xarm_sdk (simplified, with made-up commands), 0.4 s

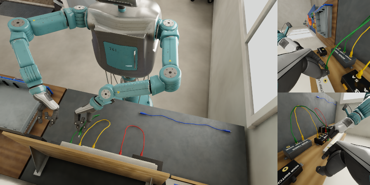R 622 -199 1162, 77 -13 -62, -1 98 -21, 17, tips 15 25 124, 15 69 125, 6 44 74. L 599 -49 1114, 79 4 -61, 0 100 6, 0, tips 15 -39 125, 15 -61 127, 7 -44 64. Base. Camera 840 281 1947, -51 -12 -85, -24 97 0
right.set_servo_cartesian([621.7, -199.3, 1162.2, -161.1, 49.0, -165.2])
right.set_gripper_position(149)
right.move_thumb(15.1, 24.7, 124.3)
right.move_index(15.0, 69.5, 125.5)
right.move_middle(6.5, 43.6, 74.0)
left.set_servo_cartesian([599.3, -48.8, 1114.3, 174.8, 52.5, 176.1])
left.set_gripper_position(0)
left.move_thumb(15.4, -39.0, 124.5)
left.move_index(15.2, -60.9, 126.8)
left.move_middle(6.6, -44.4, 64.5)
base.move(0.0, 0.0, 0.0)

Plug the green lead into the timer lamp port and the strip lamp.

right.set_servo_cartesian([624.6, -203.0, 1179.0, -160.0, 48.4, -164.7])
right.set_gripper_position(146)
right.move_thumb(15.3, 24.7, 124.3)
right.move_index(15.4, 69.8, 124.7)
right.move_middle(6.4, 43.3, 74.2)
left.set_servo_cartesian([605.9, -52.9, 1121.4, 175.5, 53.1, 176.7])
left.move_thumb(16.2, -49.3, 121.0)
left.move_index(16.5, -50.2, 123.7)
left.move_middle(6.5, -44.4, 64.6)
base.move(0.1, 0.0, 0.0)
